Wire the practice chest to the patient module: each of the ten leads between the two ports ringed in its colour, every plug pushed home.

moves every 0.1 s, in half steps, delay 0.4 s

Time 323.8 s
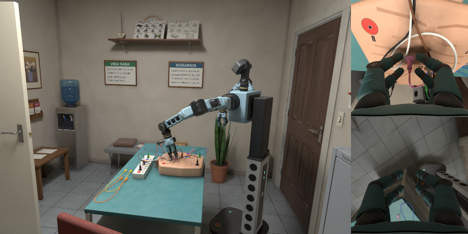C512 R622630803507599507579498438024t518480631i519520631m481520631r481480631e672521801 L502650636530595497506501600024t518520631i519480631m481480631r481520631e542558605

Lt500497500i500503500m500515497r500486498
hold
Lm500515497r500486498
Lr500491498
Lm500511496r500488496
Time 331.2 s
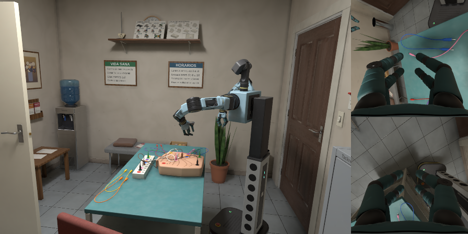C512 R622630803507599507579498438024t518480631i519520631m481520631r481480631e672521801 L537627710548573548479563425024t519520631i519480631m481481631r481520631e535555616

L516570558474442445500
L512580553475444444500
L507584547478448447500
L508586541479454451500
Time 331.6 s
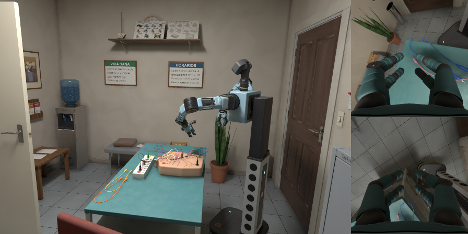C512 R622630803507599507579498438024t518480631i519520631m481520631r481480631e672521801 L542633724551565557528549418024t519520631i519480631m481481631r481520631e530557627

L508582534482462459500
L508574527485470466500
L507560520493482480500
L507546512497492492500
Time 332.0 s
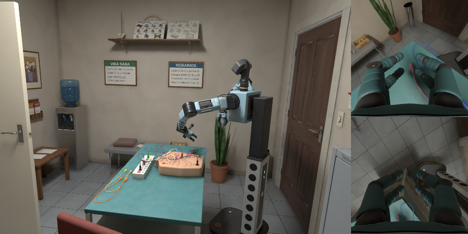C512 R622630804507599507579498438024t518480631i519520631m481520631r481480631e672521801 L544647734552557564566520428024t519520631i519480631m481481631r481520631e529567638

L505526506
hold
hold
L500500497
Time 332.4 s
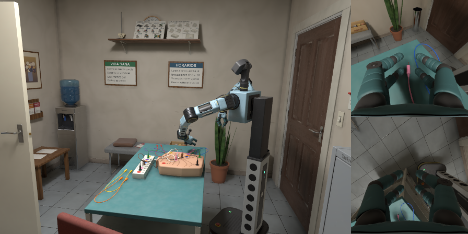C512 R622630804507599507579498438024t518480631i519520631m481520631r481480631e672521801 L545659739552552567579500439024t519520631i519480631m481481631r481520631e532578646

hold
L502502499
L507512502505500496500
L510526507510500493500
L509536508513498490500
L508540507513498490500
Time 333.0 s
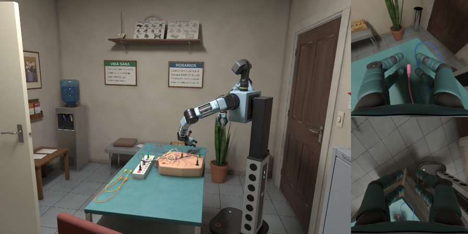C512 R622630803507599507579498438024t518480631i519520631m481520631r481480631e672521801 L546662739552552568579500439024t519520631i519480631m481481631r481520631e533581648

L505536504510498493500
L504528502506498495500
hold
L503506500503500500500
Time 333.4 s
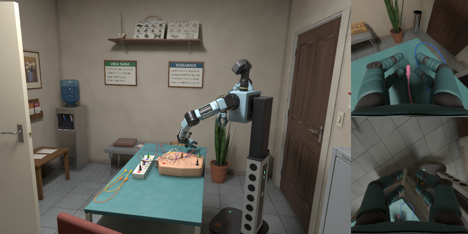C512 R622630803507599507579498438024t518480631i519520631m481520631r481480631e672521801 L547666741554547570579500439024t519520631i519480631m481481631r481520631e535586650

hold
hold
hold
hold
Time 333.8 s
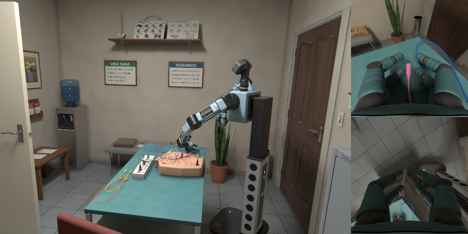C512 R622630804507599507579498438024t518480631i519520631m481520631r481480631e672521801 L547671741555542572580500440024t519520631i519480631m481481631r481520631e539592653

L500498497
hold
L498498497
L499498498
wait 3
L503492498
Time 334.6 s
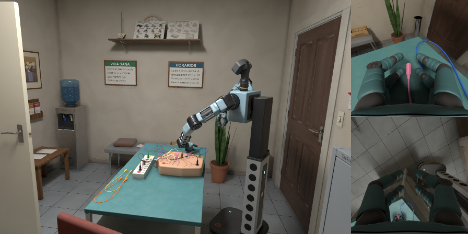C512 R622630804507599507579498438024t518480631i519520631m481520631r481480631e672521801 L547671741555542573580500440024t519520631i519480631m481481631r481520631e540593653

L504488499502500499500
L503490498
L500496497
L499504496
L500508497
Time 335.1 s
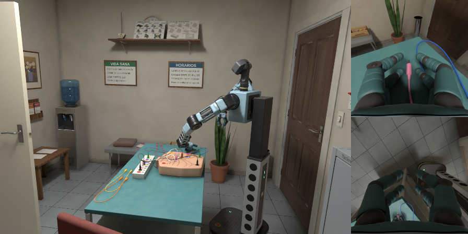C512 R622630804507599507579498438024t518480631i519520631m481520631r481480631e672521801 L547671742555542573580500440024t519520631i519480631m481481631r481520631e539593653

L502506499
hold
hold
hold
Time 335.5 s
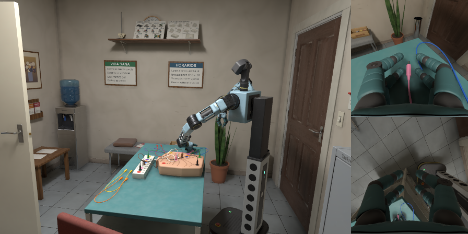C512 R622630803507599507579498438024t518480631i519520631m481520631r481480631e672521801 L547670741555541573580500440024t519520631i519480631m481481631r481520631e539592653

Lt500496500i500505500m500505500r500496500
hold
Lt500496500i500505500r500496500
Lt500496500i500505500m500505500r500496500
Lt500496500i500505500m500505500r500496500
Lt500496500i500505500r500496500
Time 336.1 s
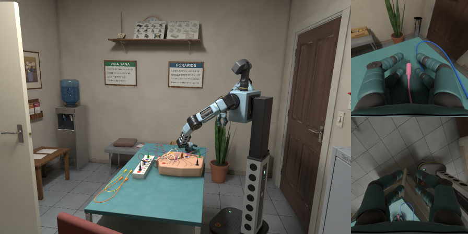C512 R622630804507599507579498438024t518480631i519520631m481520631r481480631e672521801 L547671741555541573580500440024t519520631i519480631m481481631r481520631e540593653

Lt500496500i500505500m500505500r500496500
Lt500496500i500505500m500501500r500496500
Lt500496500i500505500m500499500r500501500
Lt500496500i500505500m500500499r500501500
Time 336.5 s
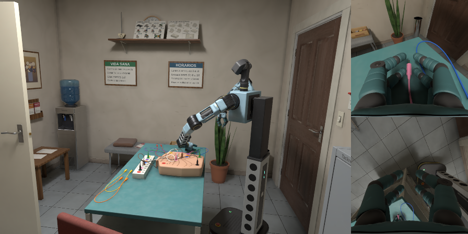C512 R622630804507599507579498438024t518480631i519520631m481520631r481480631e672521801 L547671741555541573580500440013t519515631i519486631m481486631r481515631e540593653

Lt500495500
Lt500499500i500502499m500503499r500498499
Lt500492495i500514492m500515493r500484493
Lt500497497i500507496m500508497r500492497
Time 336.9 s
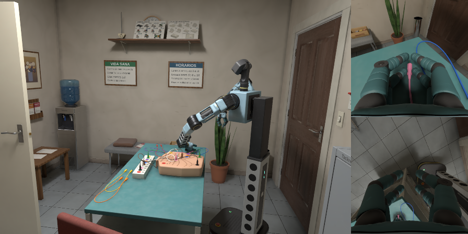C512 R622630803507599507579498438024t518480631i519520631m481520631r481480631e672521801 L547671741555541573580500440001t518509631i519492631m481488632r481513631e540593653

Lt500499499i500504498m500505499r500495499
Lm500504499
hold
Lr500495498
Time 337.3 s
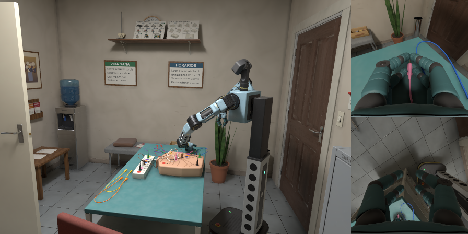C512 R622630804507599507579498438024t518480631i519520631m481520631r481480631e672521801 L547671741555541573580500440000t518507631i519494631m481489631r481512631e540593653

Lt500509500i500489500m500515492r500484492
hold
Li500489501
hold
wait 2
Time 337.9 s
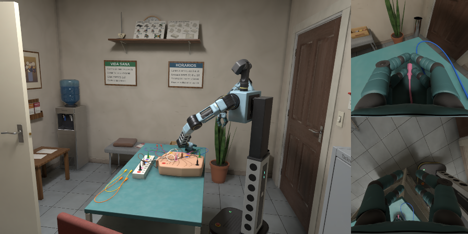C512 R622630803507599507579498438024t518480631i519520631m481520631r481480631e672521801 L547671741555541573580500440000t518509631i519494630m481490631r481512631e540593653

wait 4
L500480497
L499458496500500503500
L493428488499502508500
L488406477499502516500
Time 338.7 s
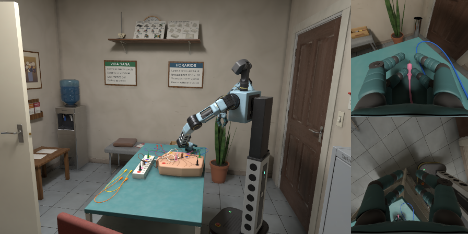C512 R622630804507599507579498438024t518480631i519520631m481520631r481480631e672521801 L547671741555541573580500440018t519517631i519483631m481490630r481511630e540593653

L480384463497502522500
L473366453498502527500
L469356448497504532500
L465354443496506535500
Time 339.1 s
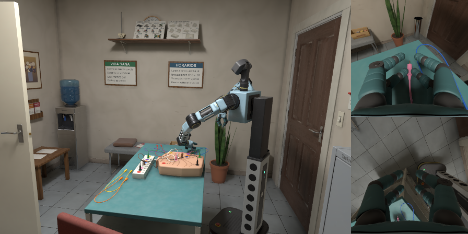C512 R622630804507599507579498438024t518480631i519520631m481520631r481480631e672521801 L547665741554543573580502440018t519517631i519483631m481490630r481511630e536588649

L461360437493508538500
L453368427491508539500
L443388413488510541500
L430410400487512542500e545448414
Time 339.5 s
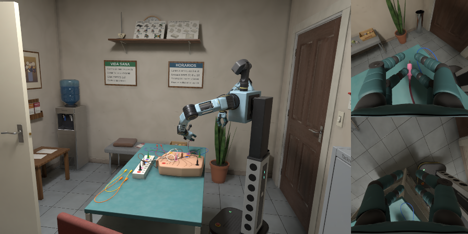C512 R622630803507599507579498438024t518480631i519520631m481520631r481480631e672521801 L542643734547552571578513439018t519517631i519483631m481490630r481511630e530568634

L421442387485512544500
L413468380485514544500e548516424
L410490375483514545500e547538430
L406500373481514544500e545540444
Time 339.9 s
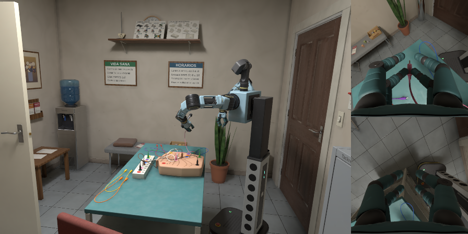C512 R622630804507599507579498438024t518480631i519520631m481520631r481480631e672521801 L533620721535565567570529435018t519517631i519483631m481490630r481511630e534550618

L406504371478516544500e539532456
L406506371475516544500e535524467
L407506372475518544500e528518471
L406506373474518542500
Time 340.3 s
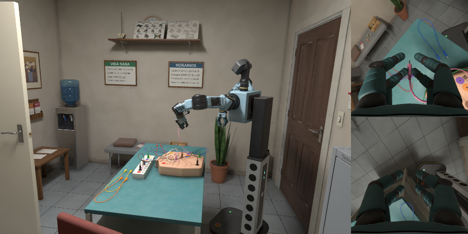C512 R622630803507600507579498438024t518480631i519520631m481520631r481480631e672521801 L518612701521578560555541427018t519517631i519483631m481490630r481511630e543551603

L407506372473518540500
L406506371471516539500
L407506372472516536500
L406506373471516534500
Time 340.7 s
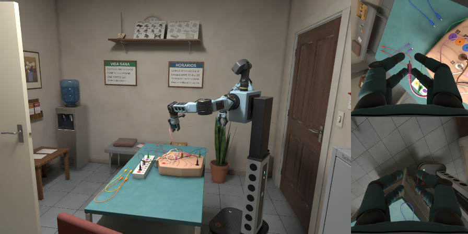C512 R622630803507599507579498438024t518480631i519520631m481520631r481480631e672521801 L501613679504587548536544418018t519517631i519483631m481490630r481511630e551557596

L406512373471516532500
L407522375470516530500
L413544380470516527500
L419566391470514527500
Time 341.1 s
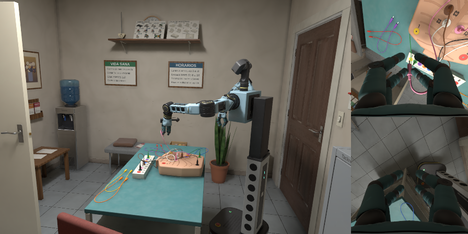C512 R622630803507599507579498438024t518480631i519520631m481520631r481480631e672521801 L484615656487593535517537409018t519517631i519483631m481490630r481511630e554558593

L432594406471512524500
L445614423472512523500
L463622443476510518500e457512547
L473618458479510516500e458522551
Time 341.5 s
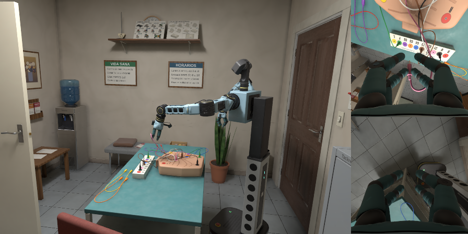C512 R622630803507599507579498438024t518480631i519520631m481520631r481480631e672521801 L467619635474594522502524403018t519517631i519483631m481490630r481511630e552557594

L484602472484506512500e465532546
L491586482490504510500
L498566491
L499546496
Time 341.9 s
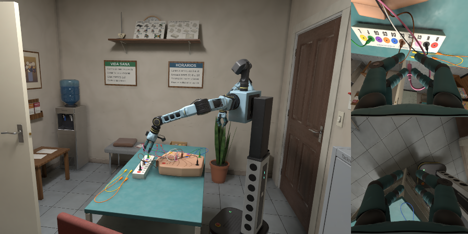C512 R622630803507599507579498438024t518480631i519520631m481520631r481480631e672521801 L456638620463592511492508401018t519517631i519483631m481490630r481511630e546556600

L502524499
L502510499
hold
hold
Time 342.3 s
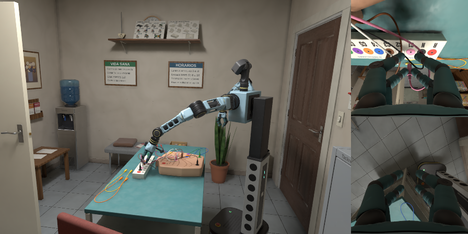C512 R622630803507599507579498438024t518480631i519520631m481520631r481480631e672521801 L453654617458591506489501401018t518517631i519483631m481490630r481511630e540562607

hold
hold
hold
L506498501
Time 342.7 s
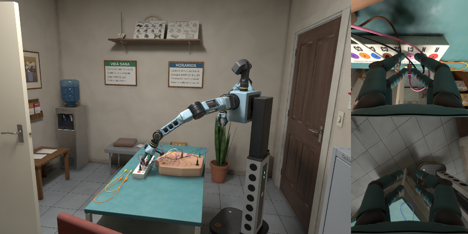C512 R622630803507599507579498438024t518480631i519520631m481520631r481480631e672521801 L453657616457590505489500401018t519517631i519483631m481490630r481511630e539563609

hold
hold
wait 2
L500502500
L499508498498500501500
